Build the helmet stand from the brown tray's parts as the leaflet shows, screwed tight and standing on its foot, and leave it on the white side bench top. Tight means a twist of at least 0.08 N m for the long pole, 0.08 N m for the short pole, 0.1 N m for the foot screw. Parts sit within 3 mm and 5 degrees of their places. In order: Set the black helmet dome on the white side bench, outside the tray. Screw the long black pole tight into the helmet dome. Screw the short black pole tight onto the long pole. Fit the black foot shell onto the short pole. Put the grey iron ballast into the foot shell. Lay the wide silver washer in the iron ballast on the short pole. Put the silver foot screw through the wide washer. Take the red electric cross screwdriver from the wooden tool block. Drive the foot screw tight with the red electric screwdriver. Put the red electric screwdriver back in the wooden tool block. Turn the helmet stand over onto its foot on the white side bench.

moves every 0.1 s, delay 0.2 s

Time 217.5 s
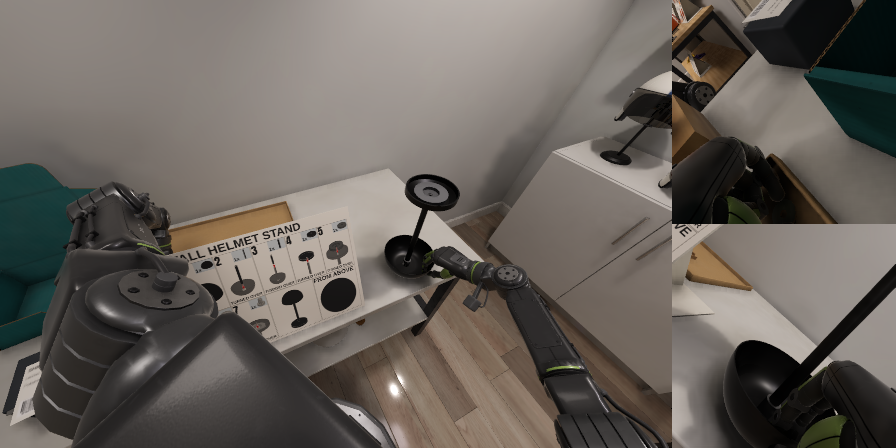C547 R569655349477593529443463573000t513538624i522550624m506552626r490543556l478541551e587604246 L373668340500600500491500600009t518471606i518436607m506456571r490459563l479461557e408571321 E537546

L501500499m500500497l500500498
L501496499
L501492499m500499498r500499498l500499498
L500488498
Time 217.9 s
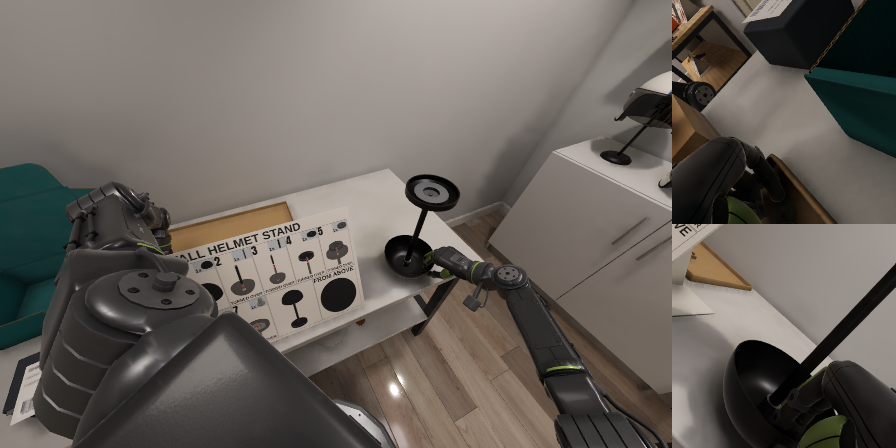C547 R569655349477593529443463573000t514537624i523550624m506552626r490543556l478541551e587604246 L373668340500600500491500600009t518471606i518436607m506456567r490460560l479460554e408571321 E537546

L501486498
L503480500500502499500
L505476502500504498500
L512480508500510497500
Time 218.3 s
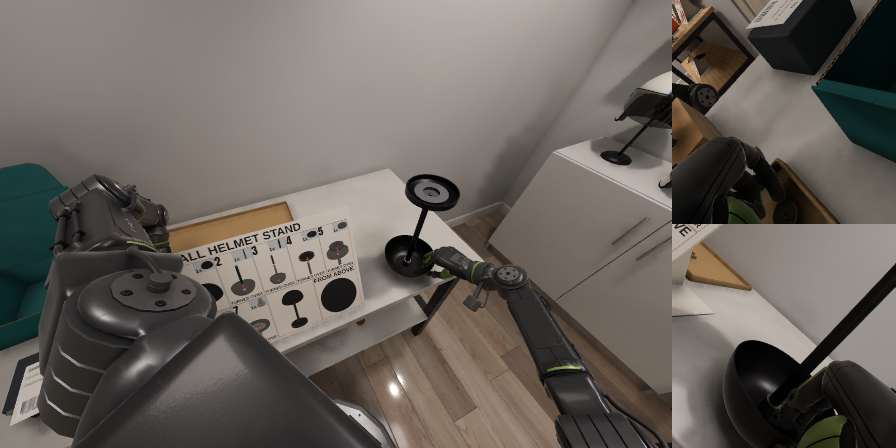C547 R570655349477593529443463573000t514537624i523550624m506552626r490543556l478541551e587604246 L373664340500600501492499600010t518471607i518437608m506455565r490459558l478459552e405566319 E537546

L518487513500515496500
L521491516499518496500
L522491516499519496500
L522492516500519496500
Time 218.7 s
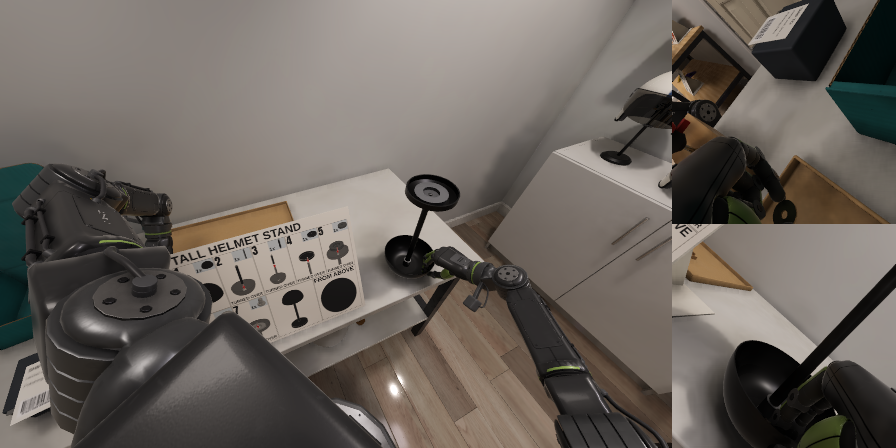C547 R570655349477593529443463573000t514537624i523550624m506552626r490543556l478541551e587604246 L378657344504600500505500600010t518471607i518437608m506455565r490459558l478459552e402560317 E537546

L521492516500518496500
L521491516499518495500
L523491517499518495500
L523491517500519495500
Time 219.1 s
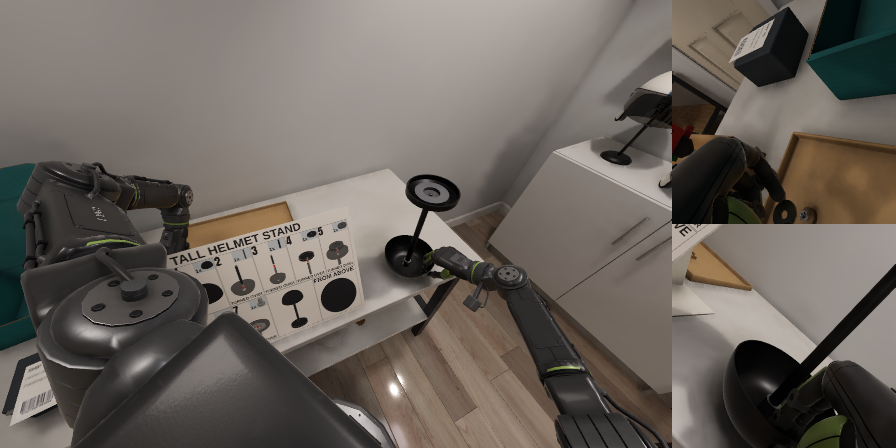C547 R570655349477593529443463573000t514537624i523550624m506552626r490543556l478541551e587604246 L387654351509600497533499594010t518471607i518437608m506455565r490459558l478459552e403559318 E537546

L524490517500519495500
L527489517500518495500
L529488518500518496500
L530486519500518495500
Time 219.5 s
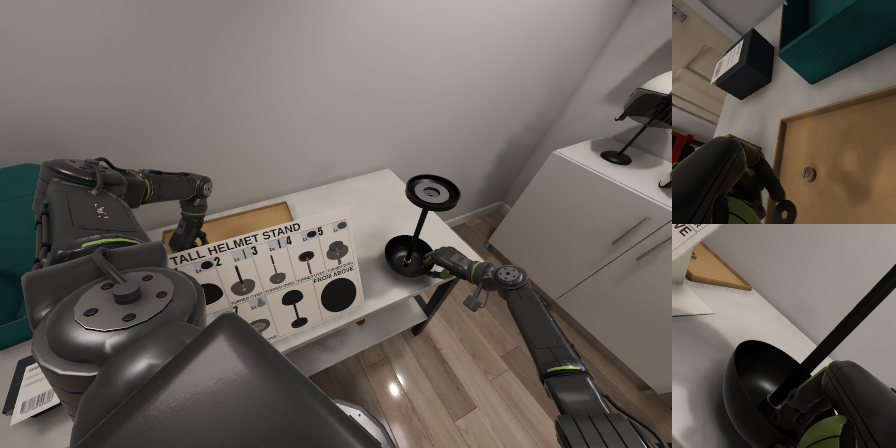C547 R570655349477593529443463573000t514537624i523550624m506552626r490543556l478541551e587604246 L397650359516599493557497582010t518471607i518437608m506455565r490459558l478459552e405559320 E537546

L533485519500519495500
L536484519501519495500
L539482520501518494500
L541480521500517494500
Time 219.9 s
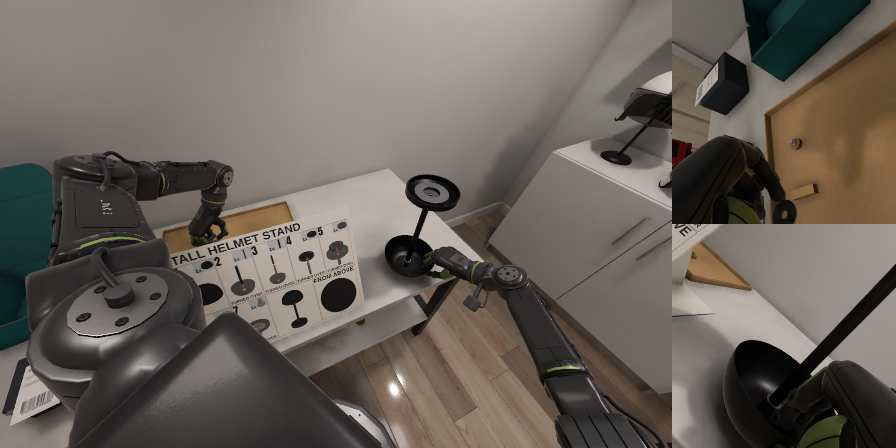C547 R570655349477593529443463573000t514537624i523550624m506552626r490543556l478541551e587604246 L410645367520597487577492563010t518471607i518437608m506455565r490459558l478459552e408559323 E537546

L545479522500518494500
L546478521500518494500
L546477521500517494500
L547477520501517494500
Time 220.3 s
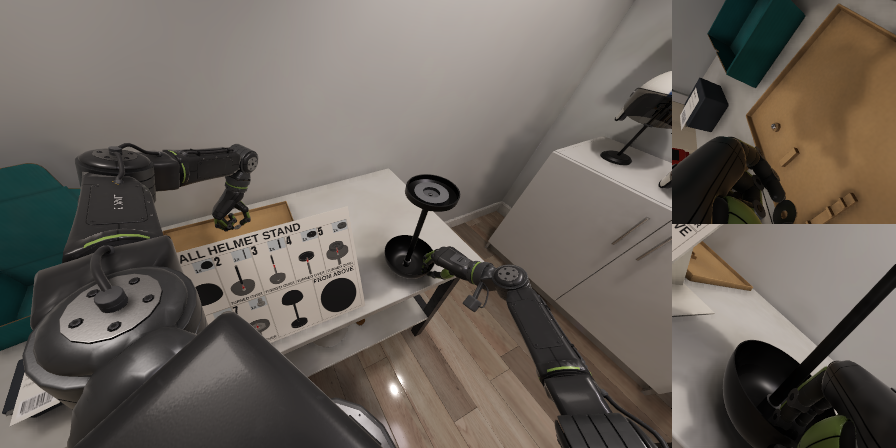C547 R570655349477593529443463573000t514537624i523550624m506552626r490543556l478541551e587604246 L427637376524595482590485540010t518471607i518437608m506455565r490459558l478459552e414559328 E537546

L544479517501517495500
L528486509501511497500e517495509
L510494502
hold
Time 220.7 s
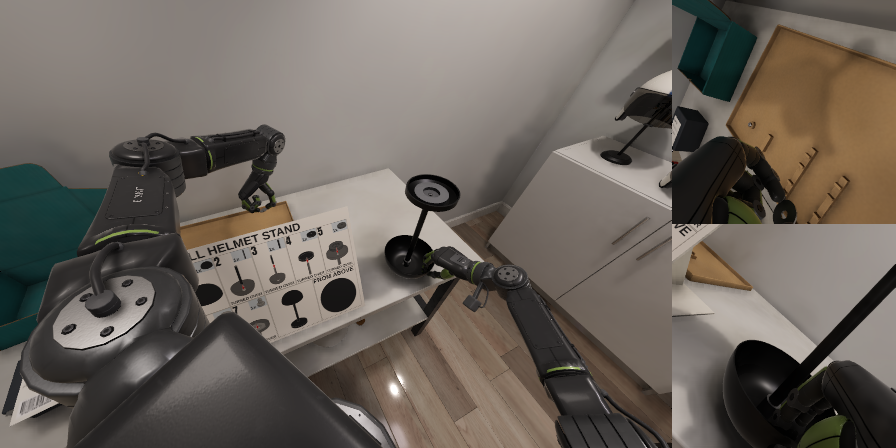C547 R569655349477593529443463573000t514537624i523550624m506552626r490543556l478541551e587604245 L447628385527593476596477516010t518471607i518437608m506455565r490459558l478459552e424558335 E537546

hold
L519489504502507498500
L540480509503515496500
L550475508503519496500
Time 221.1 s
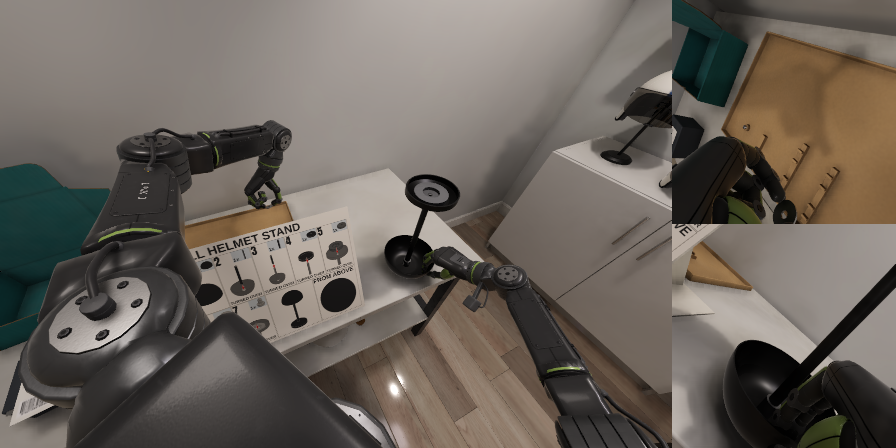C547 R569655349477593529443463573000t514537624i523550624m506552626r490543556l478541551e587604245 L449627386527593475596476513010t518471607i518437608m506455565r490459558l478459552e426557335 E537546

L549475505504518496500
L547475502505518496500
L546476499505518496500
L546475497506518496500e517489504
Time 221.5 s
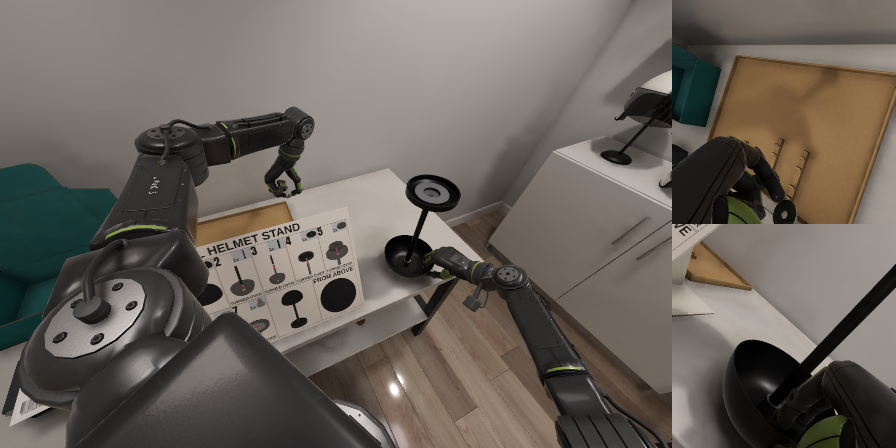C547 R569655349477593529443463573000t514537624i523550624m506552626r490543556l478541551e587604245 L468618390526593473595470488010t518471607i518437608m506455565r490459558l478459552e433554339 E537546

L546475494507518496500e517489505
L546476492507517496500e517490504
L546476491507517496500
L546476491507517497500
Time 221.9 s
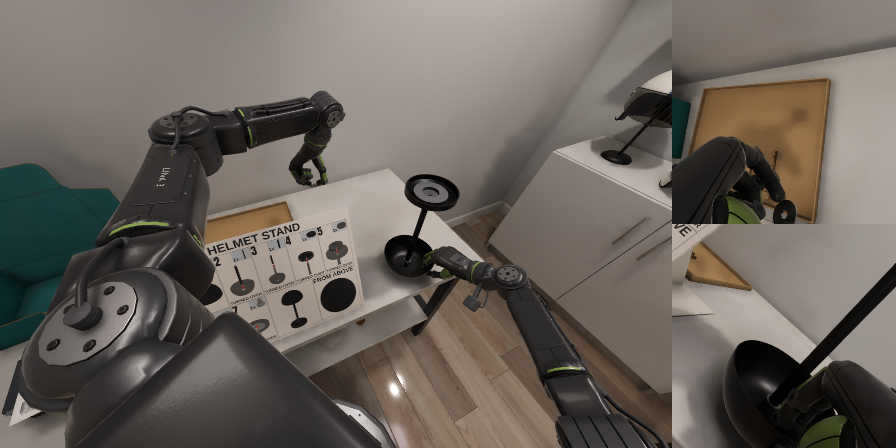C547 R569655349477593529443463573000t514537624i523550624m506552626r490543556l478541551e587604245 L487608390524594474586468461010t518471607i518437608m506455565r490459558l478459552e440550341 E537546

L546475491507517497500
L546476489507518497500
L545477487508518498500
L545479483508517499500e525489501
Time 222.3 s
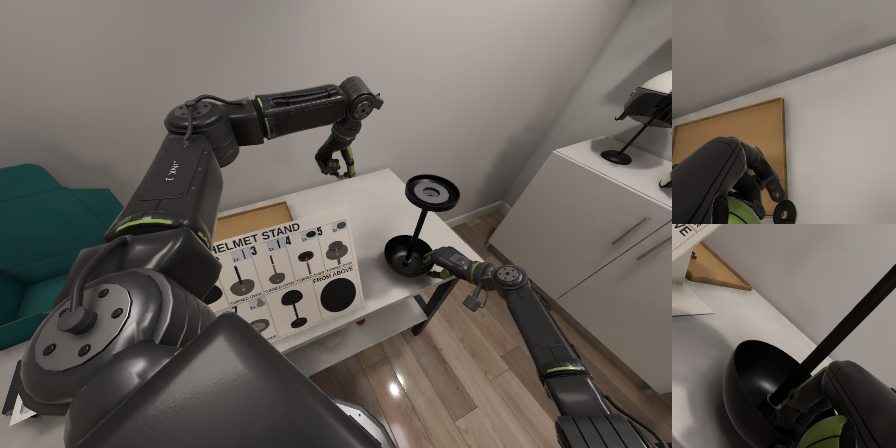C547 R569655349477593529443463573000t514537624i523550624m506552626r490543556l478541551e586604245 L507598387522595478572469437010t518471607i518437608m506455565r490459558l478459552e448546342 E537546

L545481481507517501500e529488500
L544482478507517502500e531488499
L544484475508517503500
L543485473509517504500
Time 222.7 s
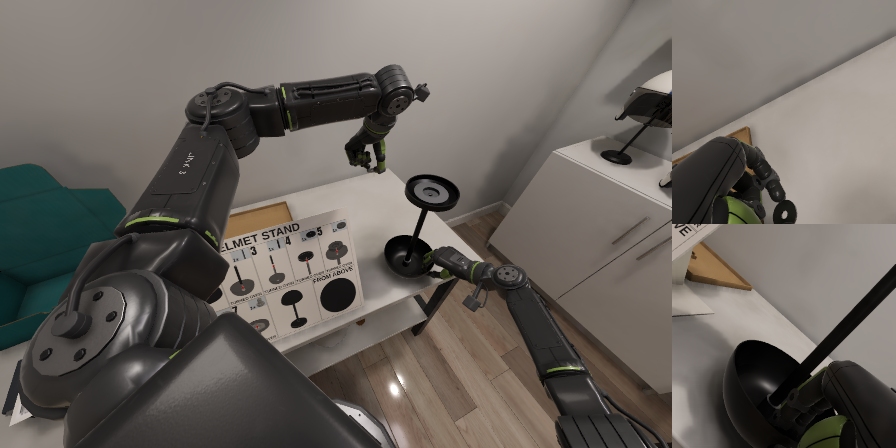C547 R569655349477593529443463573000t514537624i523550624m506552626r490543556l478541551e586604245 L526590381518597484552477418010t518471607i518437608m506455565r490459558l478459552e458542343 E537546

Rt501512497 L542487471508517506500
L541488471508516506500
L539490473508514505500e536490490
L529498478506511504500
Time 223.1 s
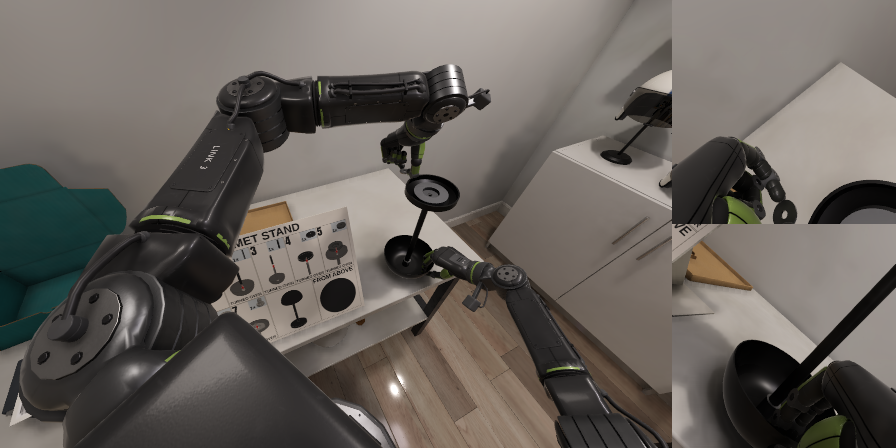C547 R569655349477593529443463573000t514537624i523550624m506552626r490543556l478541551e586604245 L544584371508599492531490405010t518471607i518437608m506455565r490459558l478459552e472538341 E537546

L518506486504507503500
L508514493502504501500
L502516497
L499510499
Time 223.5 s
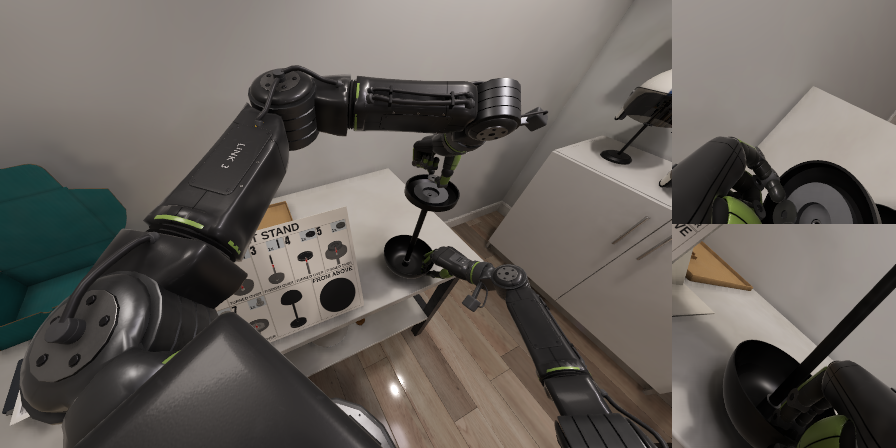C547 R569655349477593529443463573000t514538625i523550624m506552626r490543556l478541551e586604246 L557583363500600500515500401010t518471607i518437608m506455565r490459558l478459552e483535338 E537546

L499503499
hold
hold
hold
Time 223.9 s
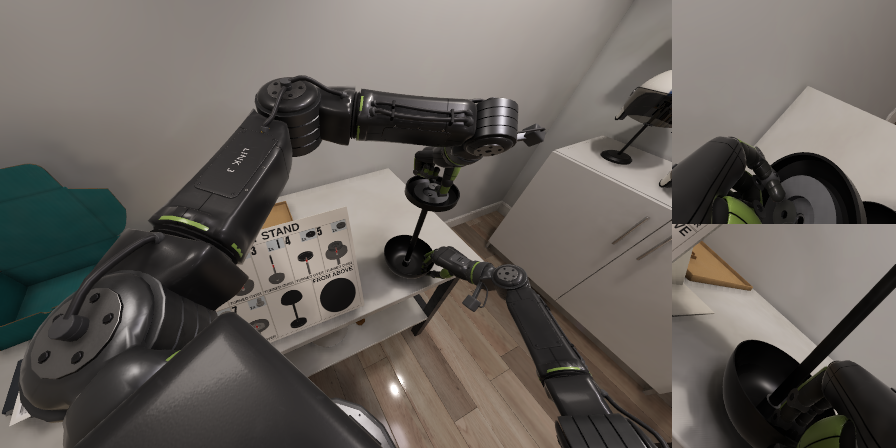C547 R569655349477593529443463573000t514538625i523550624m506552626r490543556l478541551e586604245 L558588362500600501513501401010t518471607i518437608m506455565r490459558l478459552e484538338 E537546

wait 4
L499501499
L499505499
L499507499
L499506499501500500500
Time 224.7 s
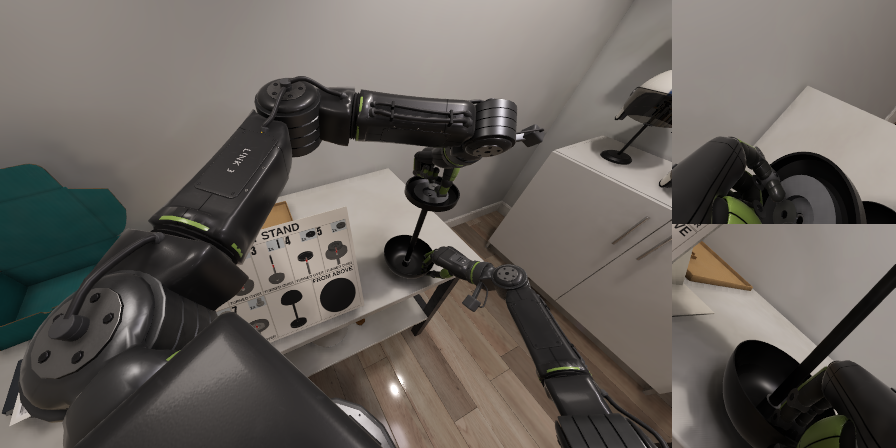C547 R569655349477593529443463573000t514538625i523550624m506552626r490543556l478541551e586604246 L558589362500600501514501401010t518471607i518437608m506455565r490459558l478459552e484538339 E537546

L499505499
L499504498
L500502498
L500500499
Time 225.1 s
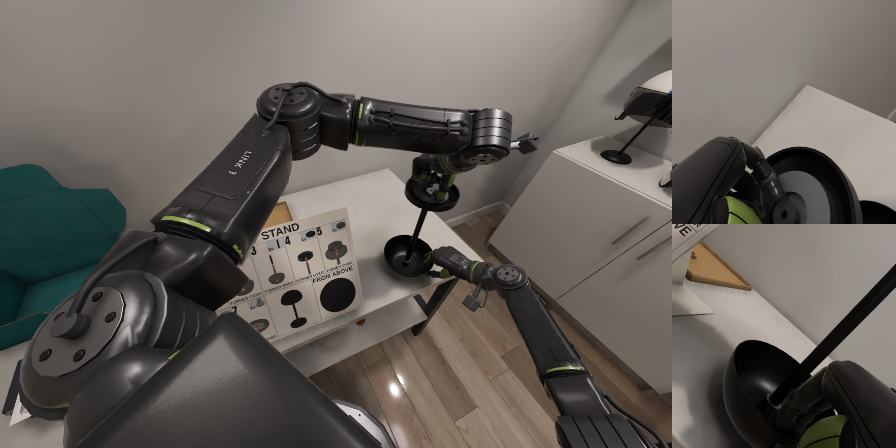C547 R569655349477593529443463573000t514538625i523550624m506552626r490543556l478541551e586604246 L558592362500600502514502401010t518471607i518437608m506455565r490459558l478459552e484540339 E537546

hold
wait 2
Lt500498499i500504498m500500499r500499499
Lt500499500i500501500m500500499r500499500
Lt500501500i500499500m500500501r500501500
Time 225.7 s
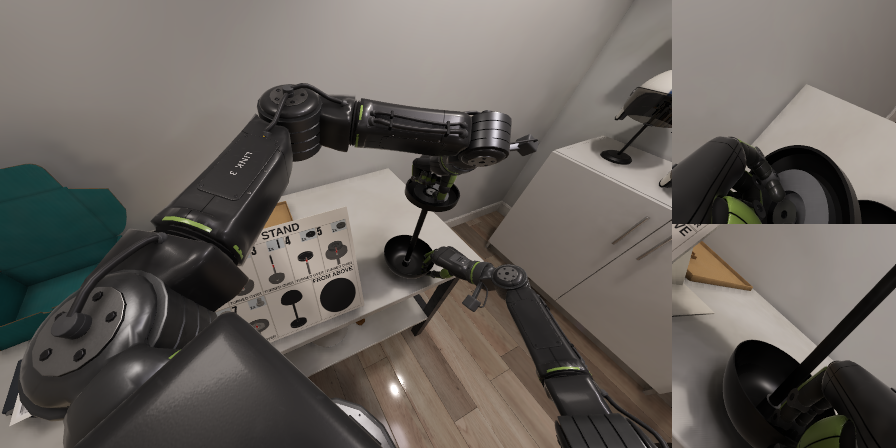C547 R569655349477593529443463573000t514538625i523550624m506552626r490543556l478541551e586604246 L558592362500600502513501401010t518471607i518437608m506455565r490459558l478459552e484540339 E537546

Lt500504501i500497500m500500501r500501500
Rt503512496 Li500496500
Lt500503500
hold
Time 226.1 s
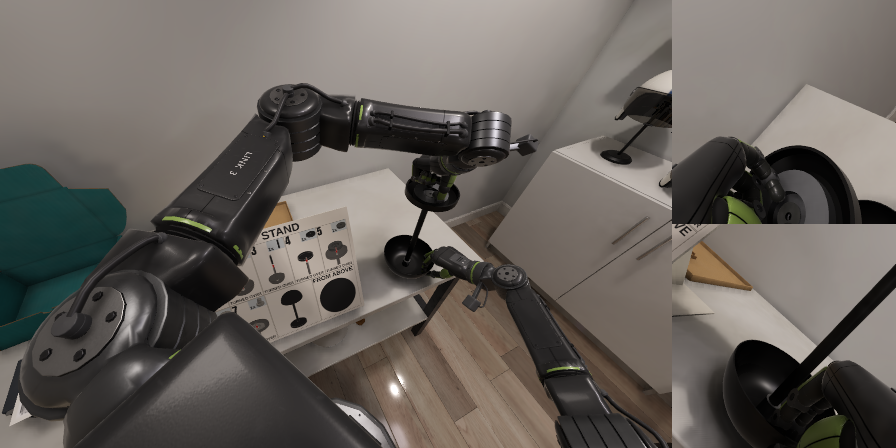C547 R569655349477593529443463573000t514537625i523550624m506552626r490543556l478541551e586604246 L558592362500600502514501401011t517472607i518436608m506455565r490459558l478459552e484540339 E537546

hold
L499497498
L499487498t500501500
L500475499t499500500m500500502r500500502l500500501e502487497
L500470499t500499500m500501505r500500504l500501504e502484496
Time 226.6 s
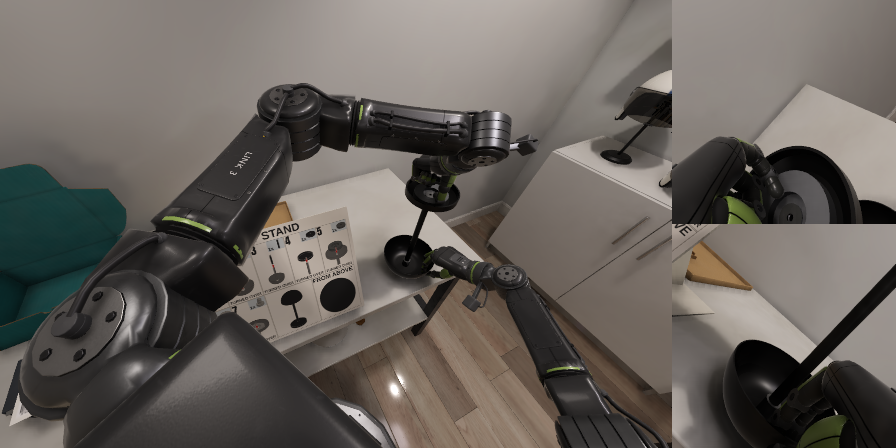C547 R569655349477593529443463573000t514538625i523550624m506552626r490543556l478541551e586604246 L558592362500600501514501401016t518474607i518433608m506455565r490459558l478459552e484540339 E537546

L499471498t500499500m500500505l500501503
L499482498i499500500m500501505
Lm500500504r500500502l500500502
L500499499
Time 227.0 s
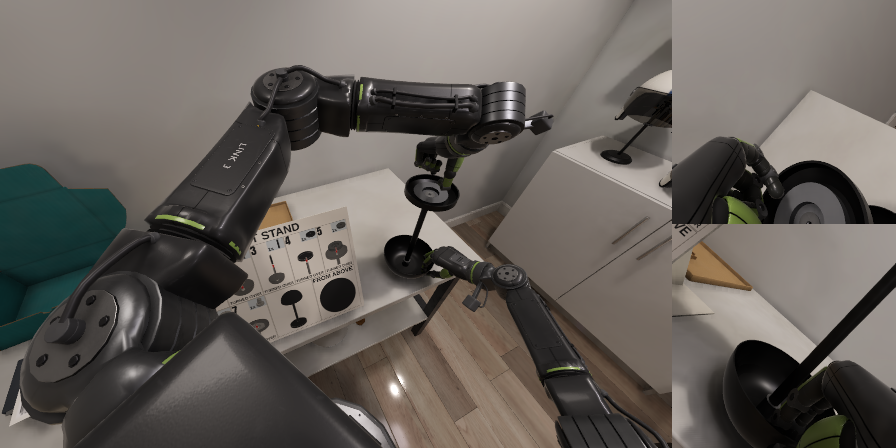C547 R569655349477593529443463573000t514538625i523550624m506552626r490543556l478541551e586604246 L558581362500600502513501401015t517474607i518433608m506456570r490459561l478460555e483534338 E537546

Lr500500502
Lm500500501r500500502l501500501
Lt500502504i500496506m500500505
Lt500512513i500484515m499498521r500501501l500500501
Lt500525517i504471516m498478542r500501501
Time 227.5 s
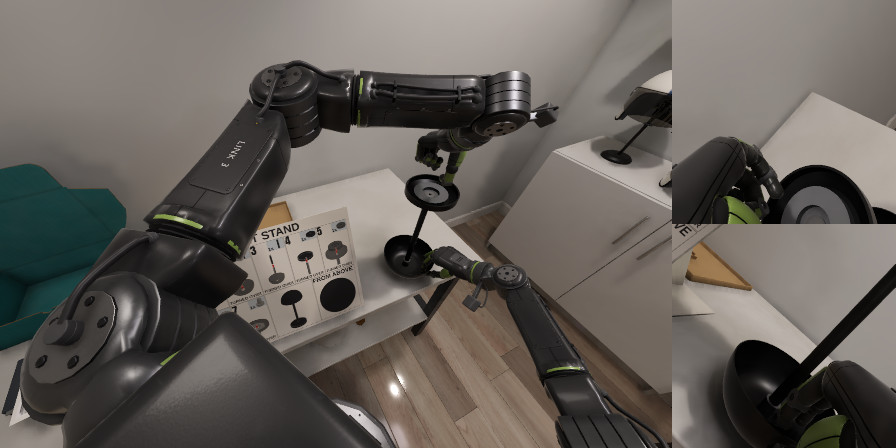C547 R569655349477593529443463573000t514538625i523550624m506552626r490543556l478541551e586604246 L558580362500600501513501401014t517474607i517433608m506456574r490459564l478460557e484534338 E537546

Lt499532511i504470508m499445543r500500501l500501501
Lt499524503i505484501m501448526r500500501
Lt498512499i504492498m502465507
Lt498505499m501484500l501500501
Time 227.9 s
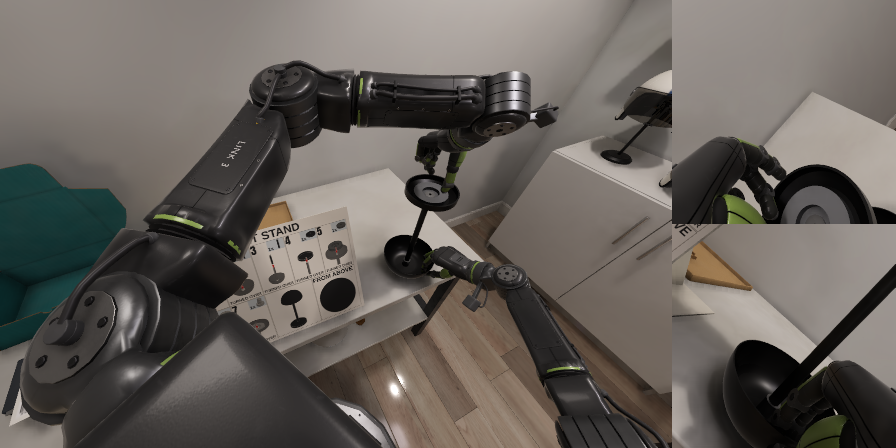C547 R569655349477593529443463573000t514538625i523550624m506552626r490543556l478541551e586604246 L558580362500600501513501401067t517499624i520402626m504432619r490460565l478460558e484534338 E537546

hold
hold
L487496505499495498500t500495501i500508501m500505499
L474494512498490496500t500489501i500517501m500512499
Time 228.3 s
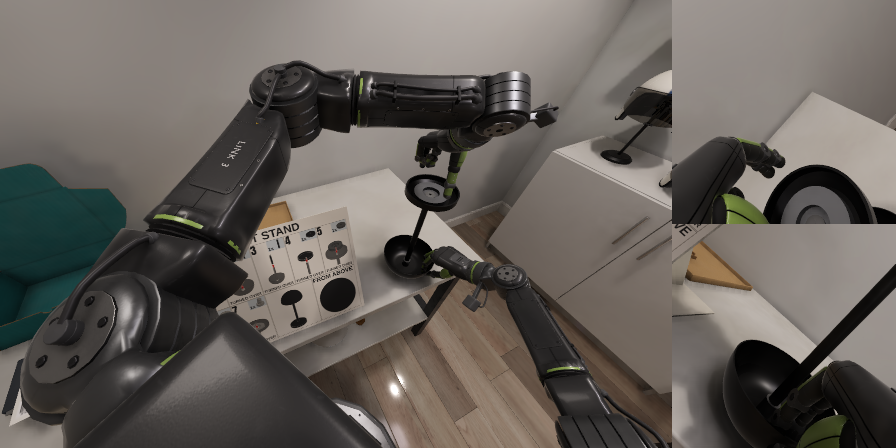C547 R569655349477593529443463573000t514538625i523550624m506552626r490543556l478541551e586604246 L558580362500600501513501401096t515512623i524394624m506395626r490460566l479461560e484534338 E537546

L462491518497486494500t500485501i500515501m500512500
L455490521497484493500t500488500i500513500m500513500e464499507
L452492522497482493500t500489500i500513500m500513500
L451497520497482494500t500488500i500512500m500512500
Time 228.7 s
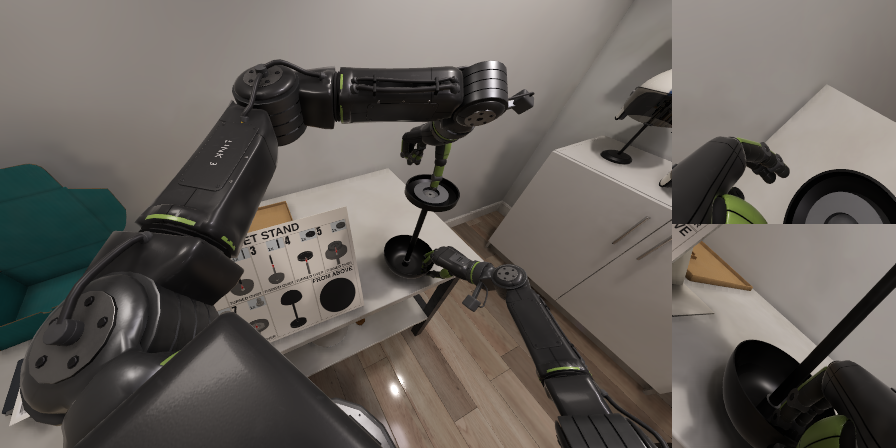C547 R569655349477593529443463573000t514538625i523550624m506552626r490543556l478541551e586604246 L549578367505600499526498403079t515501625i524409625m506405625r490460566l479461560e475534340 E537546

L451504518497482496500t500488500i500512500m500512500
L450510516498482497500t500489500i500512500m500512500
L451518513498483498500t500490500i500505500m500512500e465510499
L452524509498484500500t500490500i500505500m500505500
